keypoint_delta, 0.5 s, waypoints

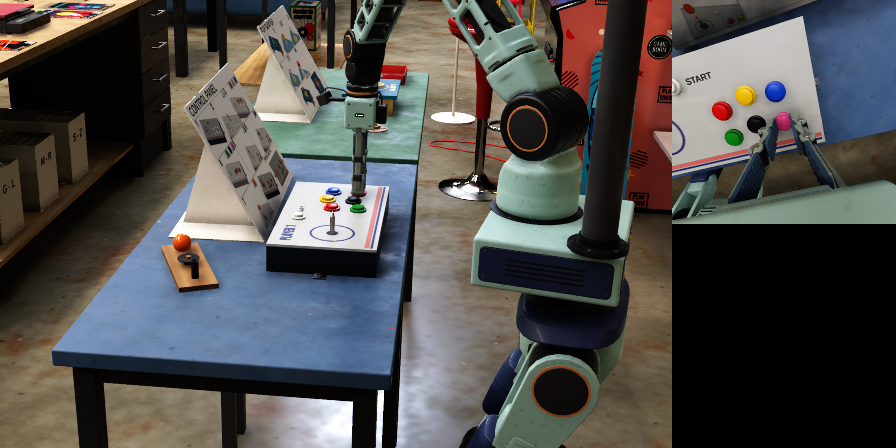R 59 636 1919, -1 100 -1, 11 1 99, 23. Base. Camera 1579, 1 36 93, 100 -2 0

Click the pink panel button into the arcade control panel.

R500500500501500509499500490 B500500500
